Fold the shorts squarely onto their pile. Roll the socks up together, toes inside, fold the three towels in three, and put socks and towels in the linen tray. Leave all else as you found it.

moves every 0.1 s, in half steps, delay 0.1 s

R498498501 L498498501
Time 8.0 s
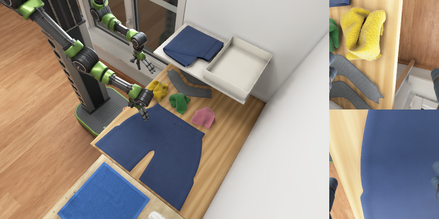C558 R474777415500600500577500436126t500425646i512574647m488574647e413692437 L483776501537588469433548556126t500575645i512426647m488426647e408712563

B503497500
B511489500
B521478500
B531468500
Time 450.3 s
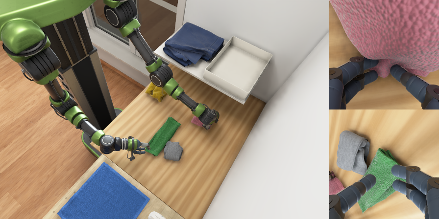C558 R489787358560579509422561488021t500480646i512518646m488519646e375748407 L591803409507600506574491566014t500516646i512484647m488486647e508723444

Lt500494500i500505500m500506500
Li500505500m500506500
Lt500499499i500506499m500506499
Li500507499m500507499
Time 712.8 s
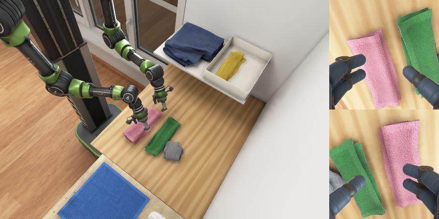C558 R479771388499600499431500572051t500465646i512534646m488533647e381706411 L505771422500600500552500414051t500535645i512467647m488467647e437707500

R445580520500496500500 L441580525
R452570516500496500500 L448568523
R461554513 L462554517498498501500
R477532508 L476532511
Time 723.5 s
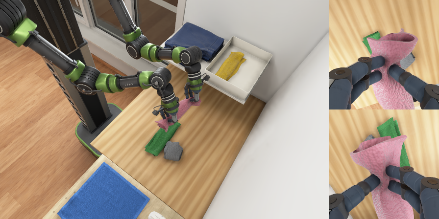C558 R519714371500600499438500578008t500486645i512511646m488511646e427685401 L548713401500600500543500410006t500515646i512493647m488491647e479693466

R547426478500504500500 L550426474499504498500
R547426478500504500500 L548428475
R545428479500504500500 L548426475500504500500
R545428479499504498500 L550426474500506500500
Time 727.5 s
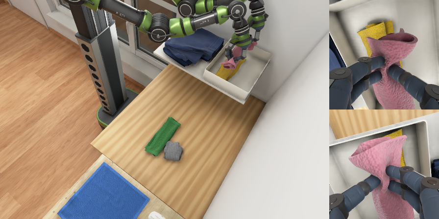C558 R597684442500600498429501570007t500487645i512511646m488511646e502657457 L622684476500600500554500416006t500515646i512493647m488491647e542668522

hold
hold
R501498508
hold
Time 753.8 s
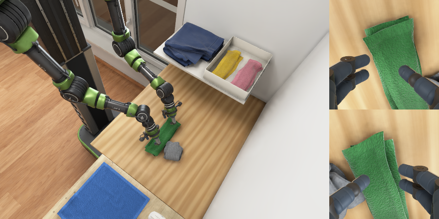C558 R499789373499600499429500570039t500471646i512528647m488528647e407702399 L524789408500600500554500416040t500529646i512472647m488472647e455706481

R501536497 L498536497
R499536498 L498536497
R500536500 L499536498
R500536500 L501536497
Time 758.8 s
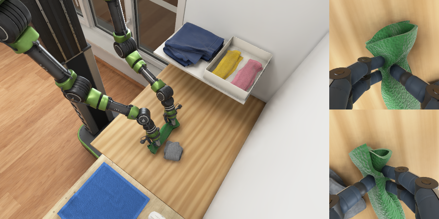C558 R499792372500600499429500570007t500481645i512505647m488506646e408701399 L524791407500600500554500416007t500516646i512493647m488492647e456706479

R499452498 L502452499
R499454498 L500452500
R500452500 L500452500
R499452498 L500452500
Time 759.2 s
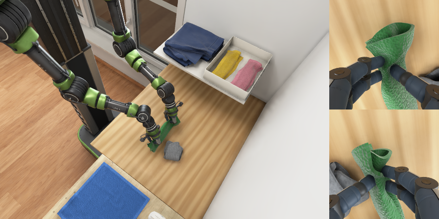C558 R500784372500600500429500570007t500481645i512505647m488506646e406702399 L525783407500600500554500416007t500516646i512493647m488492647e455706481

R499456498 L502456499
R499464498 L502464499
R499476498 L500474500
R497486499
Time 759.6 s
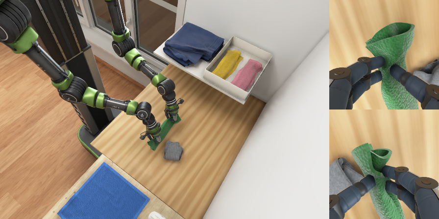C558 R500777372500600500429500570007t500481645i512505647m488506646e404703399 L525777407500600500554500416007t500516646i512493647m488492647e454707481

hold
hold
R498498501
hold
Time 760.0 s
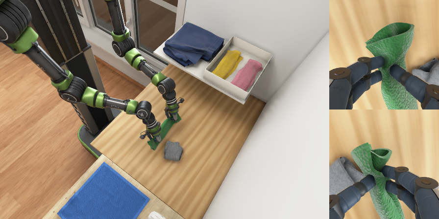C558 R500776372500600500429500570007t500481645i512505647m488506646e404703399 L525776407500600500554500416007t500516646i512493647m488492647e454707481

hold
hold
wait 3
R500486500 L503484501
R504470500 L509468500
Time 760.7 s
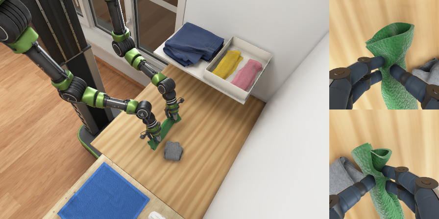C558 R500776372500600500429500570007t500481645i512505647m488506646e404703399 L525776407500600500554500416007t500516646i512493647m488492647e454707481

R513448499499502498500 L517446497499502498500
R518430499499504498500 L521432497500504500500
R522420499500504500500 L527420494500504500500
R524416498500504500500 L528416493500504500500
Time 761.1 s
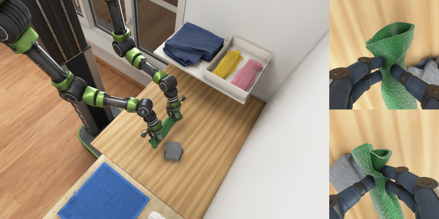C558 R503767372500600499429501571007t500481645i512505647m488506646e405702399 L528767406500600500553500415007t500516646i512493647m488492647e456706480

R526416497500504500500 L530416492500504500500
R528416496500504500500 L530416492500504500500
R528418496500504500500 L532416491502504499500
R527418494500504500500 L532418491502504499500
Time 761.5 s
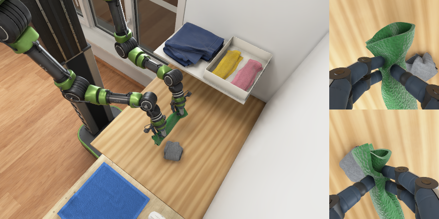C558 R507753371500600499431501572007t500481645i512505647m488506646e410701398 L534753405500600500551500414007t500516646i512493647m488492647e460705477

R528418493500504500500 L533418488500506500500
R528418493500504500500 L534418487t500489496
R530418492500506500500 L534418487500504500500
R530418492 L536418486500504500500
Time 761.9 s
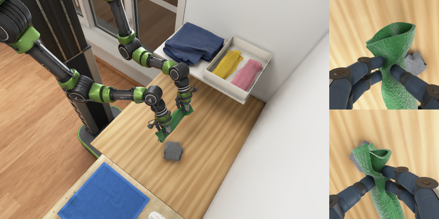C558 R512740370500600499433501574007t500481645i512505647m488506646e417698397 L540740403500600500549499413007t500516646i512493647m488492647e467703472

R531420489500504500500 L536418486500504500500
R531420489500504500500 L535418485500504500500
R533420488500504500500 L535420485500504500500
R533420488500504500500 L535420485500504500500
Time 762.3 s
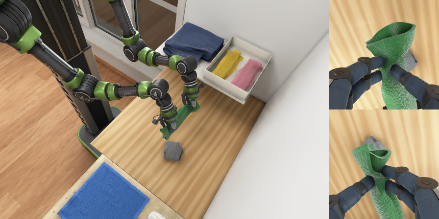C558 R518727368500600499435501576007t500481645i512505647m488506646e425693396 L546726401500600500547500412007t500516646i512493647m488492647e475700466

R533420488500504500500 L537422484502504499500
R533422486500504500500 L539422483502504499500
R535424485500504500500 L540422482500504500500
R535424485500504500500 L539422480500504500500
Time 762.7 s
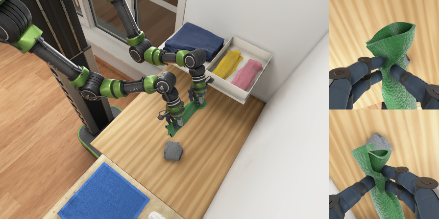C558 R524714366500600499436500577007t500482645i512505647m488506646e434687394 L553713398501600500545500411007t500516646i512493647m488493647e484695460

R537424484500504500500 L541424479500504500500
R537424484500506500500 L541424479500504500500
R538424481 L543424478500504500500
R538424481500504500500 L543424478500504500500
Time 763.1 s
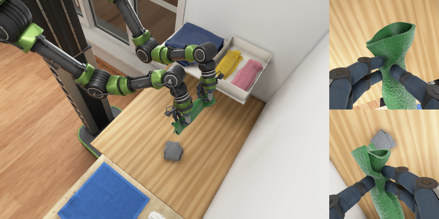C558 R531701364500600500438500579007t500482645i512505647m488506646e443678392 L561701394500600500543500410006t500516646i512493647m488493647e493687454

R539426480500504500500 L542426476500504500500
R539426480 L542426476499504498500
R538428478500504500500 L544426475499504498500
R538428478500504500500 L542428476499504498500
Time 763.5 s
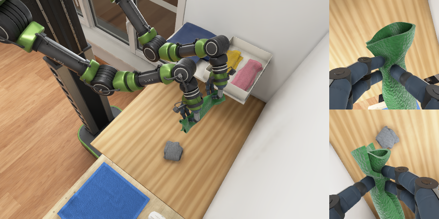C558 R539689361500600500440500580007t500482645i512505647m488506646e451668390 L568689390500600500541500409006t500516646i512493647m488493647e502678449

R531438482499504498500 L536438478500504500500
R524452486 L527452482
R512470493 L515470489
R504484495
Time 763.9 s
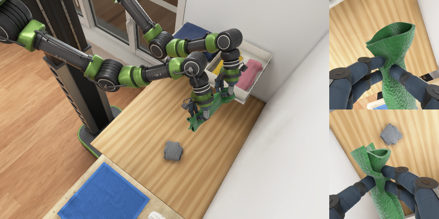C558 R544680358500600499441500581007t500482645i512505647m488506646e456659388 L575680387500600500539500408006t500516646i512493647m488493647e508669445

L497492499
hold
hold
hold
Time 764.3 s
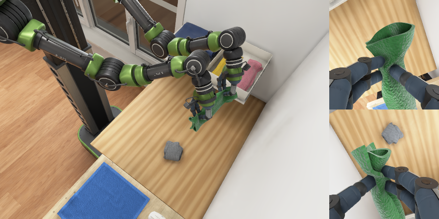C558 R545679357500600499441501581007t500482645i512505647m488506646e457659388 L575678387500600500539500408006t500516646i512493647m488493647e509669445

hold
hold
R493498499 L496498500
R491498500
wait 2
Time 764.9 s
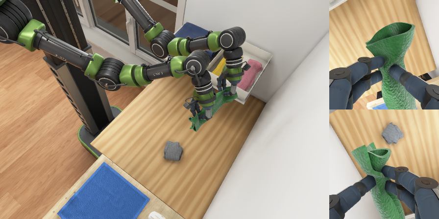C558 R545679357500600499441501581007t500482645i512505647m488506646e456659388 L576678387500600500539500408006t500516646i512493647m488493647e508669445

R496498500
L496498500
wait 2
B500502501
B502509504
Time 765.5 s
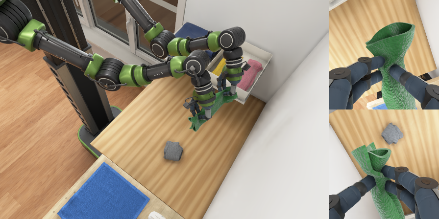C558 R545679358500600499441501581007t500482645i512505647m488506646e457659388 L576678387500600500539500408006t500516646i512493647m488493647e509669445

B504520508
B506530512
B507538515
B508546518
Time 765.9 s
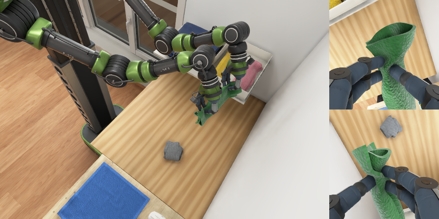C558 R557679369501600500439500579007t500482645i512505647m488506646e469659398 L586678400501600501542500409006t500516646i512493647m488493647e518669457

B509552520
B510554522
B510555522
B510555522
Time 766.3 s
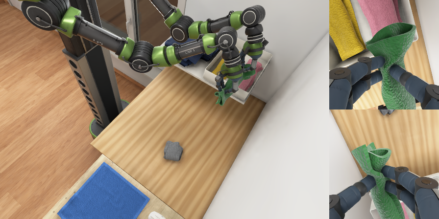C558 R582679397500600499434501575007t500482645i512505647m488506646e490659419 L609678429500600500548500412006t500516646i512493647m488493647e537669481

B510553521
B509548520
B508543518
B506535515
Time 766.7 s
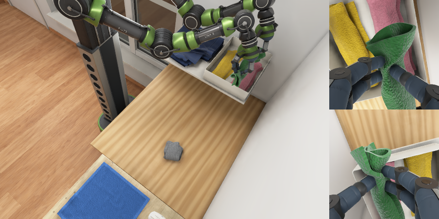C558 R602679423500600499429501571007t500482645i512505647m488506646e510659439 L628679457500600500553500415006t500516646i512493647m488493647e552669503

B505526510
B503516506
B501507503
hold
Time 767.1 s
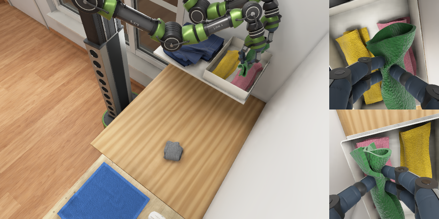C558 R609679433500600499428501569006t500482645i512505647m488505646e516660446 L634678468500600500555500416006t500516646i512493647m488493647e557669512

hold
hold
hold
hold
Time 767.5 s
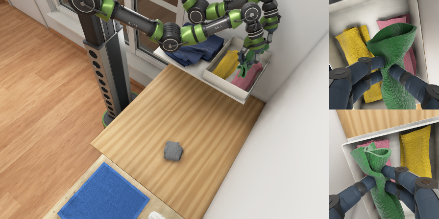C558 R608679432500600500428501569006t500482645i512505647m488505646e516659446 L633678466500600500555500416006t500516646i512493647m488493647e557669512

hold
hold
hold
hold
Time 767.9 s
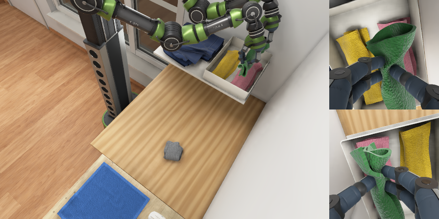C558 R609679433500600499428501569006t500482645i512505647m488505646e516659446 L634678467500600500555500416006t500516646i512493647m488493647e557669512

hold
hold
hold
hold
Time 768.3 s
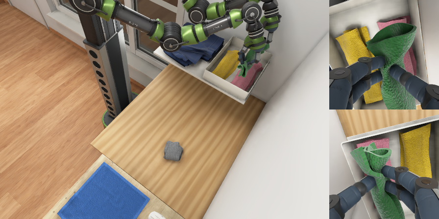C558 R608679432500600499428501569006t500482645i512505647m488505646e516659446 L633678467500600500555500416006t500516646i512493647m488493647e557669512

hold
hold
hold
hold
